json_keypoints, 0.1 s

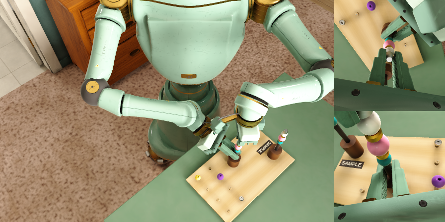R 499 156 75, 38 77 -52, 90 -44 0, 10. L 500 158 176, -1 -1 -100, -100 -9 1, 12. Camera 945 10 1020, -53 -7 -84, -6 100 -5
{"right": {"points": [454.4, 64.4, 137.6, 486.1, 162.8, 74.9, 512.8, 149.7, 75.0]}, "left": {"points": [500.7, 158.7, 296.4, 483.7, 156.4, 176.6, 515.8, 159.2, 176.3]}}

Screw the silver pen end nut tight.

{"right": {"points": [454.9, 64.1, 137.6, 490.9, 160.4, 74.9, 508.8, 151.6, 74.8]}, "left": {"points": [501.2, 158.4, 295.9, 489.7, 157.0, 176.0, 509.6, 158.6, 175.8]}}
